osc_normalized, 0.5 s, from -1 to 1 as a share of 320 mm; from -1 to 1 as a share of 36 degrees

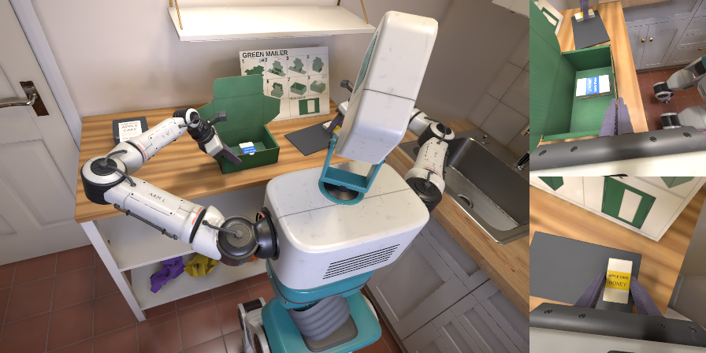R 618 -363 24, 32 10 -94, 32 -95 0, 58. L 470 124 58, 4 -62 -79, -100 -7 0, 3. Base. Camera -276 339 767, 65 -29 -71, -32 -94 9

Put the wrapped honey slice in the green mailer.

[-0.002, 0.009, 0.095, 0.000, 0.000, 0.000, 0.19, 0.000, 0.000, 0.000, 0.000, 0.000, 0.000, 1.00, 0.000, 0.000, 0.000]
